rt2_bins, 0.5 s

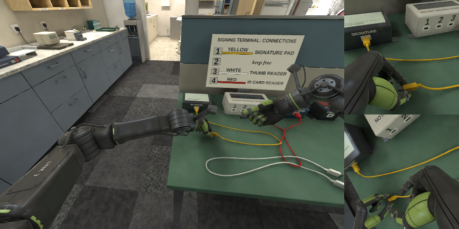R 532 -229 125, -8 94 -33, 48 -26 -84, 15, tips 15 26 124, 15 69 125, 6 43 74, -10 40 66, -21 39 59. L 523 -118 24, -2 -60 -80, -100 3 0, 0, tips 15 -35 124, 16 -55 125, 7 -43 71, -10 -40 63, -21 -40 57. Base. Head 5 39. Camera 108 6 453, 77 7 -63, 9 -100 0

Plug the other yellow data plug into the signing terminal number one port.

0 128 128 128 128 128 128 214 128 128 128 128 128 128 128 128 128 128 128 128 128 128 128 131 117 165 122 87 104 255 128 134 129 127 124 130 128 128 124 128 128 125 127 128 126 128 128 128 128 128
